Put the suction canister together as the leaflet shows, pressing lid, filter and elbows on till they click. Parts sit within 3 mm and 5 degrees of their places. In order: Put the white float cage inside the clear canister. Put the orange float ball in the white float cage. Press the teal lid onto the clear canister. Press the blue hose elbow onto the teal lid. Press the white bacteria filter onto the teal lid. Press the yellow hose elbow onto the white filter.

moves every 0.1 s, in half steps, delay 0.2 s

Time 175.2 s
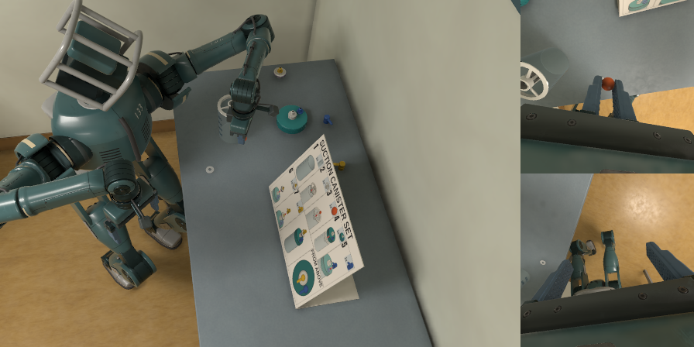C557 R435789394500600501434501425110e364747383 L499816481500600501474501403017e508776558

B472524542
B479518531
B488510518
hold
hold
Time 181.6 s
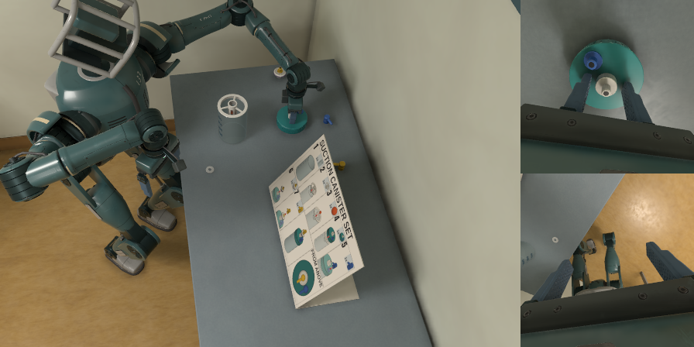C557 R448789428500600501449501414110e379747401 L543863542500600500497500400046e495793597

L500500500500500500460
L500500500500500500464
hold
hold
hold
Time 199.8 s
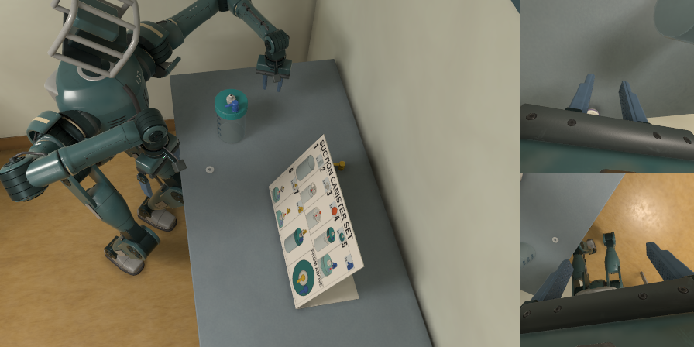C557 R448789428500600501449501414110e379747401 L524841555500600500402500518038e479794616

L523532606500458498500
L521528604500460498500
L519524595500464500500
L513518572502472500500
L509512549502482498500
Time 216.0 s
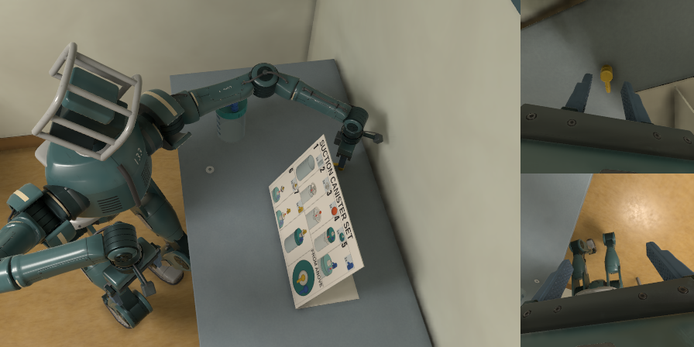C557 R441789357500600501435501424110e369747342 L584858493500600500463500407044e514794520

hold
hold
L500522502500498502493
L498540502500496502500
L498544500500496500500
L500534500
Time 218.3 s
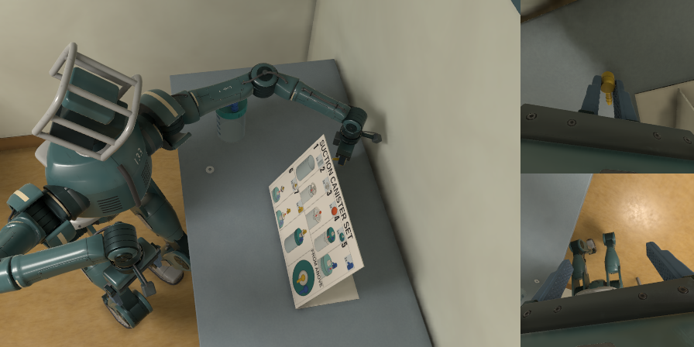C557 R441789357500600501435501424110e369747342 L583858494500600500466500406019e514795521

L488440512
L492462510500498502500
L496482504
hold
hold
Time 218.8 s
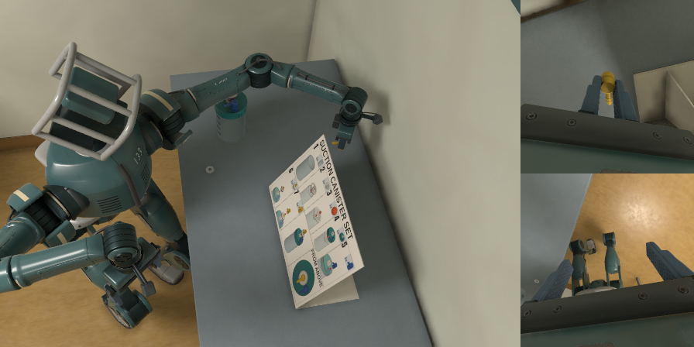C557 R441789357500600501435501424110e369747342 L580841497500600500469500405019e511790526

hold
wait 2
B497502503
B488507513
L500500502 B476514527
B464521540
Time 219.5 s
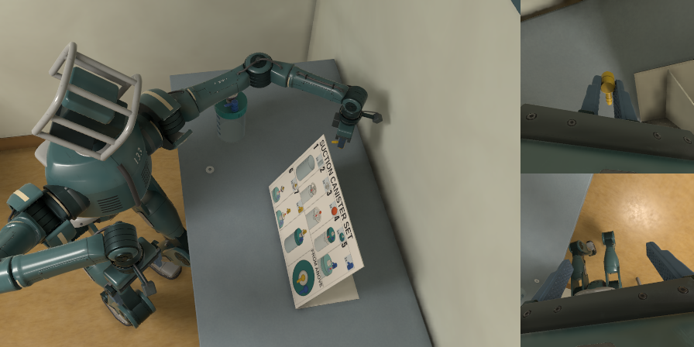C557 R441789358500600501436501423110e369747342 L579841499500600500470500405019e510790527

B455526550
B449529556
B448529559
B449528557
B454526552
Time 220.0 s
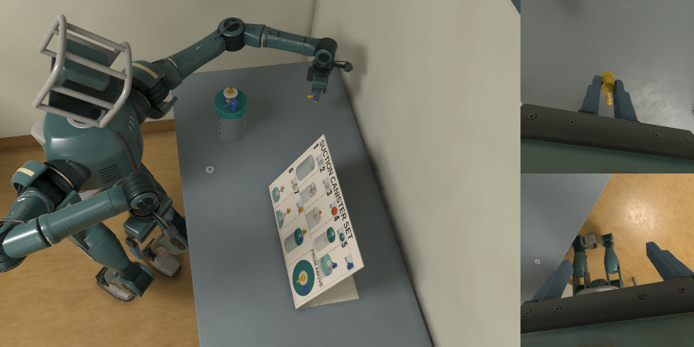C557 R447789391500600501450501414110e378747360 L559841553500600500487500401019e489790564

B462522543
B472516532
B485509518
hold
hold
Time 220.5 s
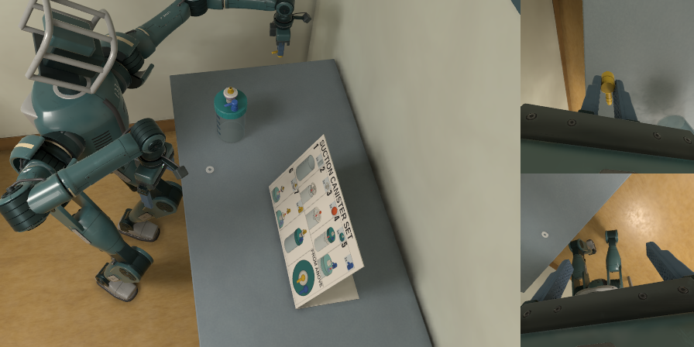C557 R447788422500600500464500407110e384747382 L531841601500600499503499400019e458790603

hold
hold
hold
hold
hold
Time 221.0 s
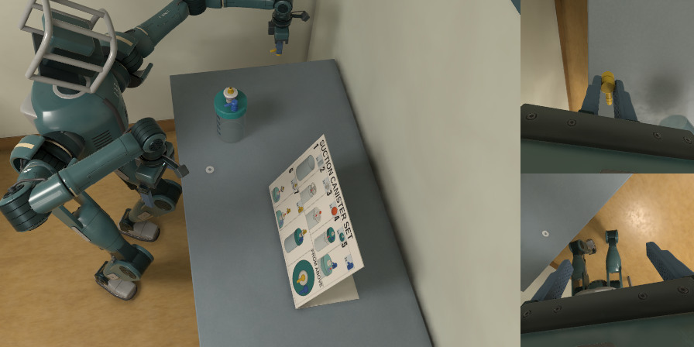C557 R447789422500600501465501406110e385747383 L531841601500600500503500400019e456790604

L498488478
L493476455
L488462429
L481452414
L472448409
L465448410
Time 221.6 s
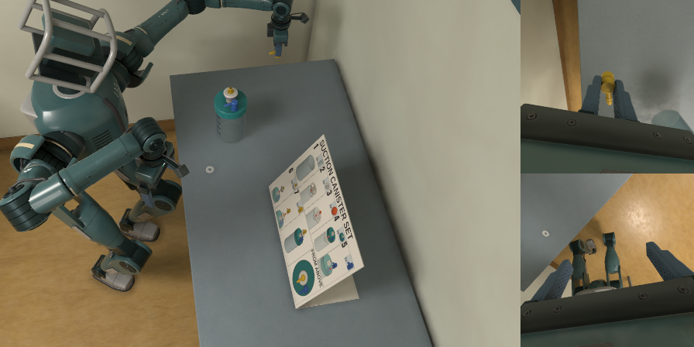C557 R447789422500600501465501406110e384747383 L529837592500600500503500400019e456789605

L457450414e499482497
L453450414e500478496
L448452417
L445454418
L443456419499498502500
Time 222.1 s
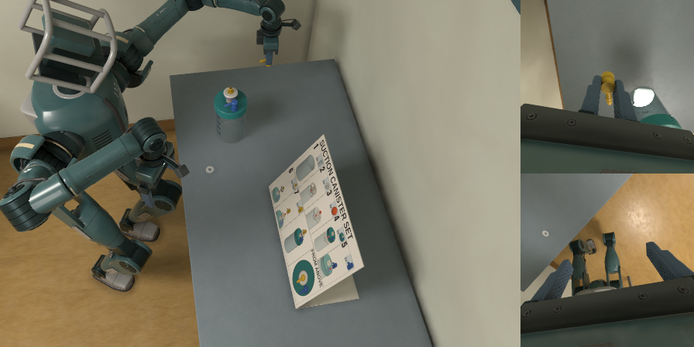C557 R447789422500600501465501406110e385747383 L519823569500600500503500400019e455785604

L441458418
L439460418e511472483
L440464416e513466477
L443472419
L446478427
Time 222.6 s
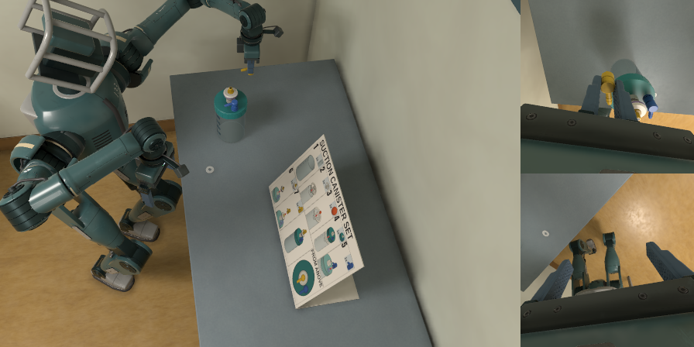C557 R447789422500600501465501406110e385747383 L503811547500600500504500400019e457779601

L459486444
L473494462
L488498481
L496500492500500500500
hold
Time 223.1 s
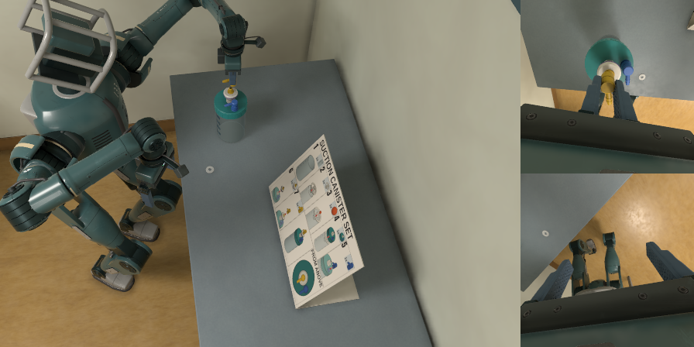C557 R447789422500600501465501406110e384747383 L490806530500600500504500400019e460773595

L500500500
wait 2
L495506502
L492514504500498500500
L494520504
L499522502
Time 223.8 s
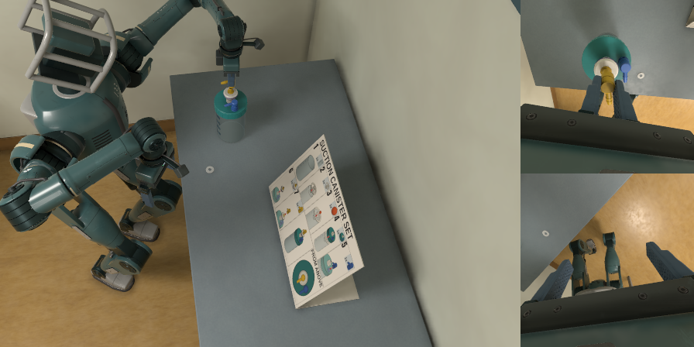C557 R447789422500600501465501406110e384747383 L489806529500600500504500400019e461773595

L500522500
L500522500
hold
L500504500
hold
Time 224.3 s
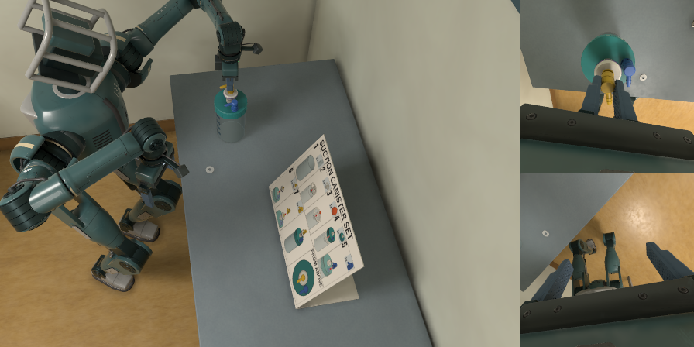C557 R447789422500600501465501406110e384747383 L488812530500600500505500400019e460775596

hold
L500510500498498499500
L500518500
L500524500
L502530501
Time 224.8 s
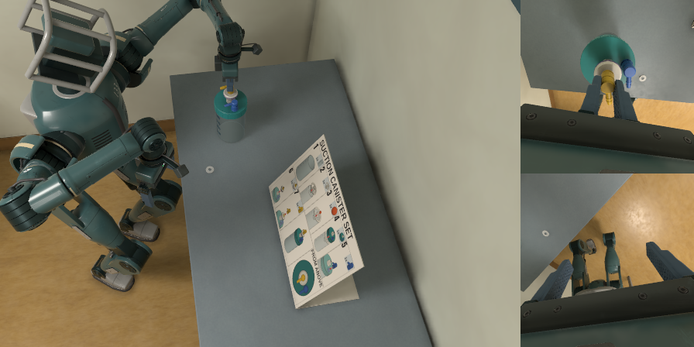C557 R447789422500600501465501406110e384747383 L488812530501600499506499400019e460776597

L502532501
hold
hold
L500520500e498496499
L500510500e499494497
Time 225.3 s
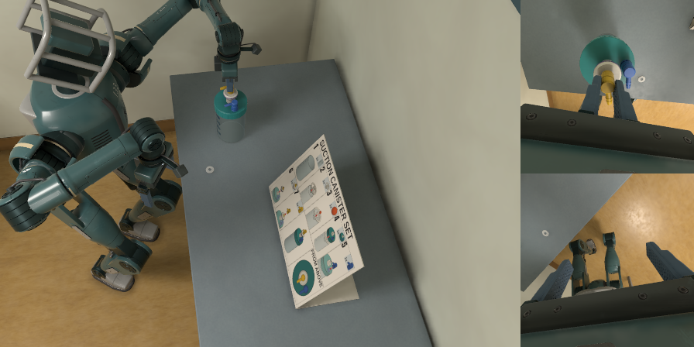C557 R447789422500600501465501406110e384747383 L488812530502600499506499400019e460776597

L502502501
L500494500
L500492500
hold
hold
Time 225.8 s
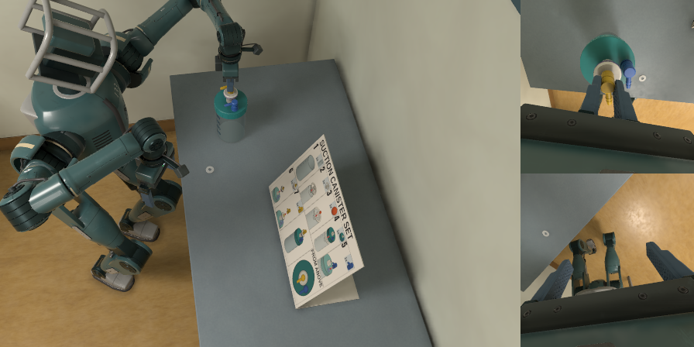C557 R447789422500600501465501406110e384747383 L488812530500600499506499400019e460775597

hold
L500500500
L500502500500500500516
L500502500
hold
L500502500
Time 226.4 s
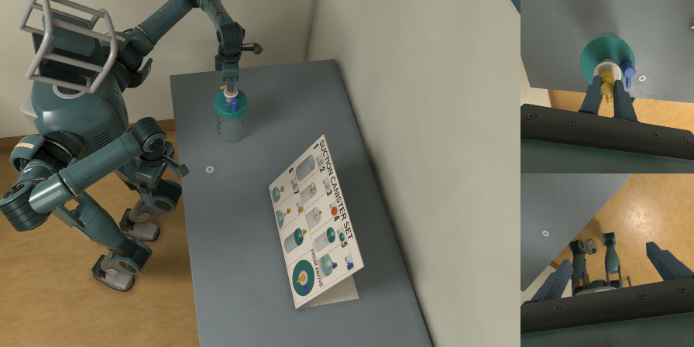C557 R447789422500600501465501406110e384747383 L488812530500600499506499400023e460775597

hold
hold
hold
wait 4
L501476498
L496452500
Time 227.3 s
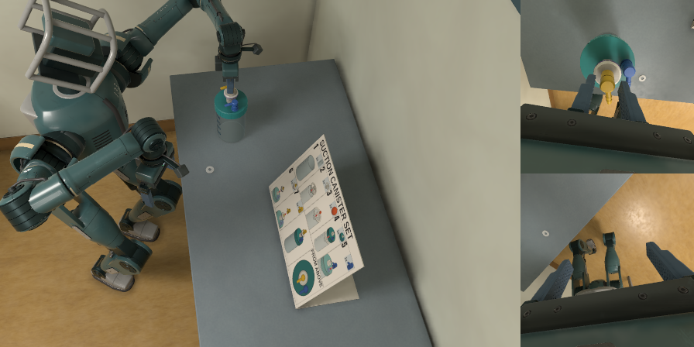C557 R447789422500600501465501406110e384747383 L488812530500600499506499400035e460775597

L469442510
L442444519
L431452526502500501500
L431462526
L446474520e476494519
